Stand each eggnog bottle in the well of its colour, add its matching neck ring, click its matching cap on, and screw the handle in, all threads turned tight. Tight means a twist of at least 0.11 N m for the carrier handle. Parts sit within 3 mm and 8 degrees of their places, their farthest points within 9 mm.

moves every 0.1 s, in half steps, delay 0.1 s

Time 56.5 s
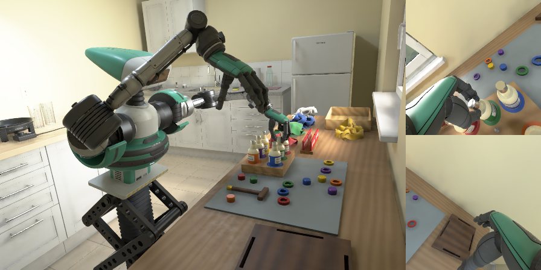C516 R521534417499600500588501453096t515488623i521606624m504606625r487607622l472604602e438533395 L576597535501600497412502547014t514471624i523442625m505443625r490457556l478458551e501558615

hold
Lt501492498i499506498m500502499
Lt501500500i500500501m500501500
Lt500501500i500499500m500499500
Lt500501500i500499500m500498500
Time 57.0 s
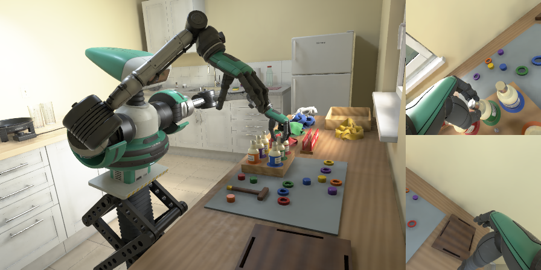C516 R521534417499600500588501453096t515488623i521606624m504606625r487607622l472604602e438533395 L576596535501600497412502547017t514473624i523441626m505442625r490457556l478458551e501558614

Lt500502500i500498499m500497500
Lt500502500i500497500m500497500
L500496500t500508500i500488499m500489500r500502503l501502502
L500490500t500512500i500484500m500484500r500503504l500501502
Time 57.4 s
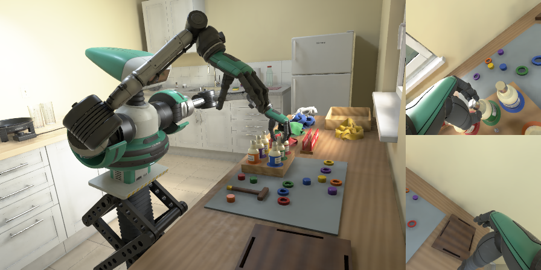C516 R521534418499600500588501453096t515488623i521606624m504606625r487607622l472604602e438533395 L576596535501600497412502547024t514476624i523436625m506437625r490457557l478458551e501558614

L499472498t501509500m501486500r500502506l501502505
L497452492t501504500l500501503
L496432468t501500500l501502504
L495428439m500499500r500500502
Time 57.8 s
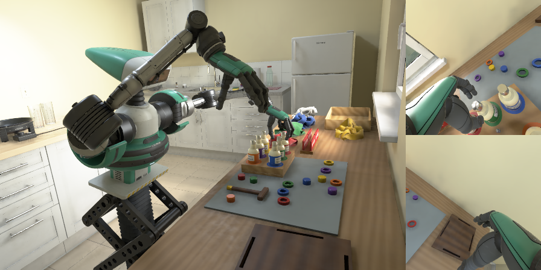C516 R521534418499600500588501453096t515488623i521606624m504606625r487607622l472604602e438533395 L576588533501600497412502547046t515484624i523423625m506423625r490460562l479461556e504557613

L491454408r500500502l501501503e563484448
L490486392503500501500r500500502l500500502e565482436
L489510384r500500502e565484428
L490522385503500501500r500500502l500499501
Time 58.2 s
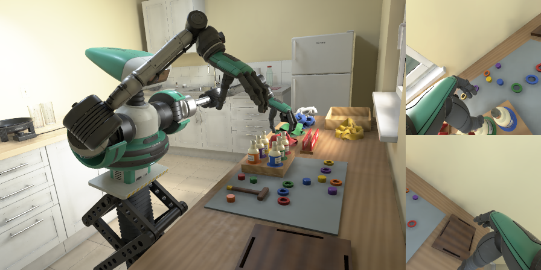C516 R521534417499600500588501453096t515488623i521606624m504606625r487607622l472604602e438533395 L574583513500600499412501547046t515484624i523423625m506423625r490460565l479461559e517554601

L490536392503500501500
L490550398
L492574418
L495592441
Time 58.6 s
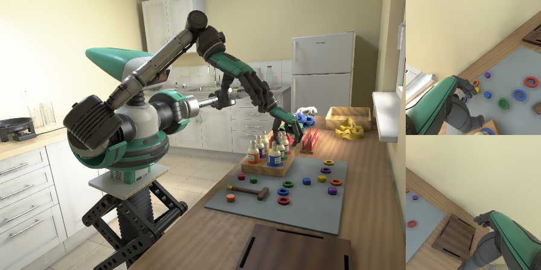C516 R521534417499600500588501453096t515488623i521606624m504606625r487607622l472604602e438533395 L572591494500600500412500547046t515484624i523423625m506423625r490460566l479461559e526555586

L496608470e510528480
L498610488e504528492
L499594498
L500570500
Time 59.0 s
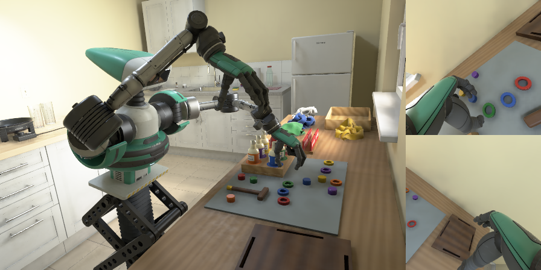C516 R521534417499600500588501453096t515488623i521606624m504606625r487607622l472604602e438533395 L571612488499600500412500547046t515484624i523423625m506423625r490460566l479461559e528561583

L500536500
hold
hold
hold
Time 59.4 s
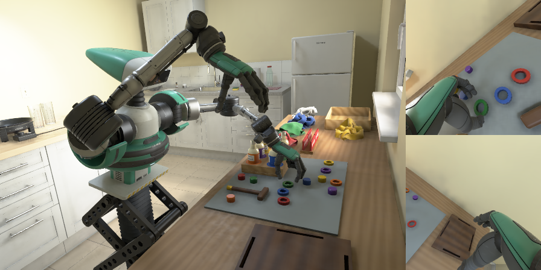C516 R521534417499600500588501453096t515488623i521606624m504606625r487607622l472604602e438533395 L571619488500600499412500547046t515484624i523423625m506423625r490460566l479461559e528563583

L501500502
hold
L501500502
L501500502
L501500502
hold
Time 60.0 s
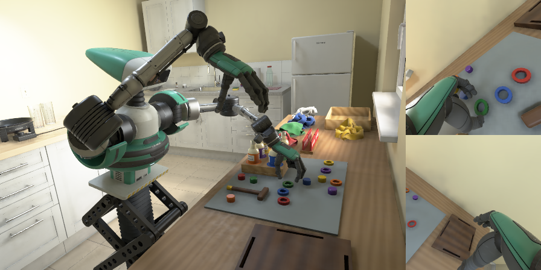C516 R521534417499600500588501453096t515488623i521606624m504606625r487607622l472604602e438533395 L572619488500600499412500547046t515484624i523423625m506423625r490460566l479461559e528563583

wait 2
L500510500
L497522499
L497530499
L497528499
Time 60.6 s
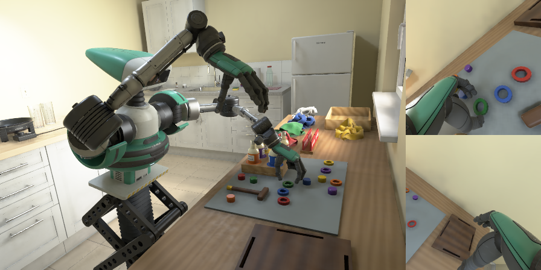C516 R521534417499600500588501453096t515488623i521606624m504606625r487607622l472604602e438533395 L571622488500600499412500547046t515484624i523423625m506423625r490460566l479461559e528564583

L498518501
hold
hold
L500506500
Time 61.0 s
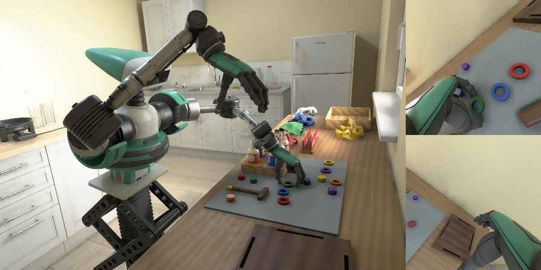C516 R521534418499600500588501453096t515488623i521606624m504606625r487607622l472604602e438533395 L571624488500600499412500547046t515484624i523423625m506423625r490460566l479461559e528565583

Li501500500
L500504500t500495500i501505500m500504500
L500500500
Li500505500m500504500
L500498500t500495500i500505500m500504500
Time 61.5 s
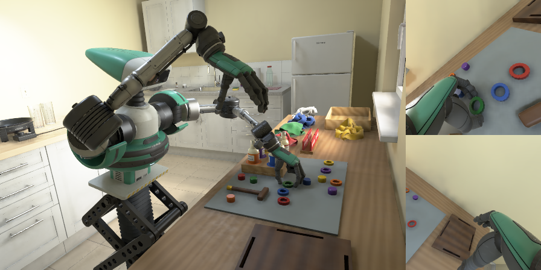C516 R521534417499600500588501453096t515488623i521606624m504606625r487607622l472604602e438533395 L571624488499600500412500547039t515482624i524428625m506427625r490460566l479461559e528565582

Lt500495500i500505500m500504500
Li500505500m500504500
Lt500501500i499501500m500505500
Lt501494499i499503499m500501499r500500499
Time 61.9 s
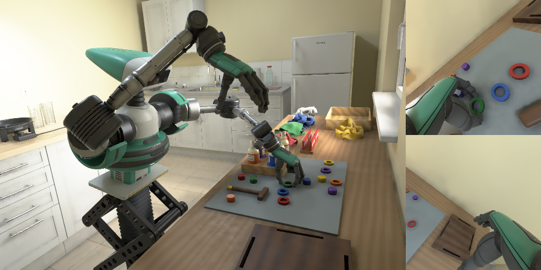C516 R521534417499600500588501453096t515488623i521606624m504606625r487607622l472604602e438533395 L571624488500600499412500547035t515481625i524431626m506431625r490460566l479461559e528565582

Lt501488498i499505499m500503499r500500497l500500498
Lt501485497
L500488500i499506499m500504499r500500497l501500497
L500466500t501487497i499508498m500507498r500500497
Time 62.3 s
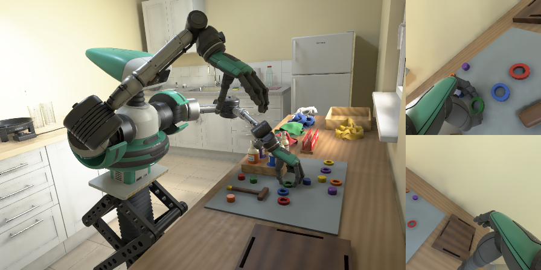C516 R521534417499600500588501453096t515488623i521606624m504606625r487607622l472604602e438533395 L571623488500600499412500547033t515478624i524430626m506430625r490460563l479461557e528565583

L500436500i499509498l501499498
L498408501r500500497l500500498e499464504
L499388503t501486497l500500498
L499384509r500499497l500500498
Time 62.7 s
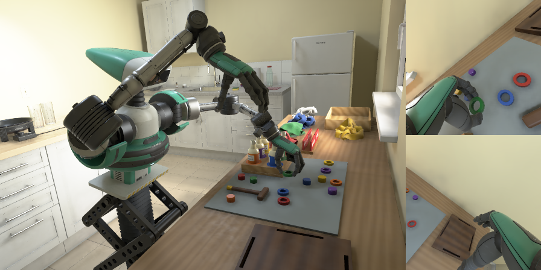C516 R521534418499600500588501453096t515488623i521606624m504606625r487607622l472604602e438533395 L571607488500600499412501547033t515479624i524431626m506431625r490460560l479460554e527559583

L500392525t501485497r500499497l500499498
L504404551l500499498
L507426578
L507452599t502485497r500499499l500499499
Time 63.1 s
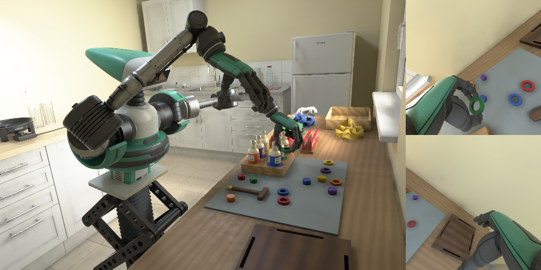C516 R521534417499600500588501453096t515488623i521606624m504606625r487607622l472604602e438533395 L572587500500600499412500547032t514478624i524431626m506430625r490459557l478459552e524554590

L508472609
L510484613
L510488615r499499499l500499499
L510488615
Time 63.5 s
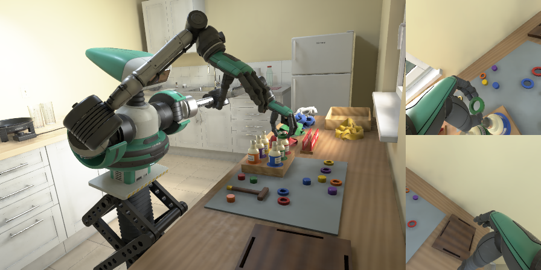C516 R521534417499600500588501453096t515488623i521606624m504606625r487607622l472604602e438533395 L574583523500600499412500547032t515478624i524431626m506430625r490458556l478458551e513556605

L507496599
L504512570
L502518539
hold
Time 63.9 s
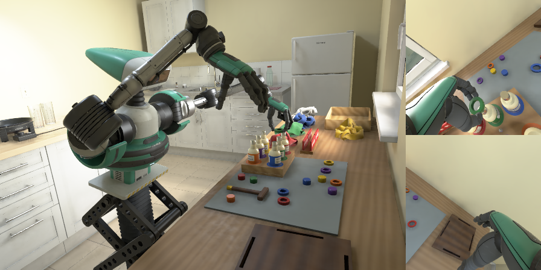C516 R521534418499600500588501453096t515488623i521606624m504606625r487607622l472604602e438533395 L575585535500600499412500547032t515478624i524431626m506430625r490457556l478458551e504557613

L501502502
L500500500
hold
L500502500
L499514498
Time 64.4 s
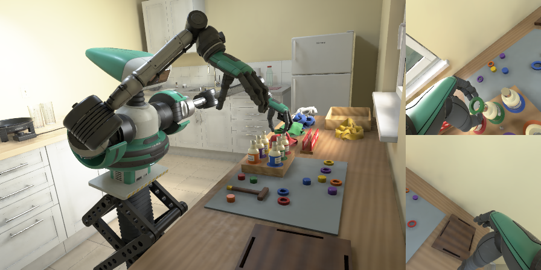C516 R521534418499600500588501453096t515488623i521606624m504606625r487607622l472604602e438533395 L575585535500600500412500547032t515478624i524431626m506430625r490457556l478458551e504557613

L501526496
L499532498
L500530500
L500536500
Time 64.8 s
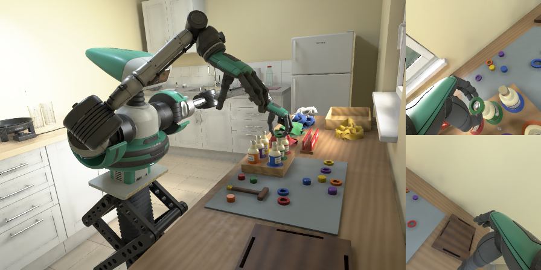C516 R521534417499600500588501453096t515488623i521606624m504606625r487607622l472604602e438533395 L575591535500600500412500547032t515478624i524431626m506430625r490457556l478458551e503558613

L500542500
L500538500
L500526500
L500514500
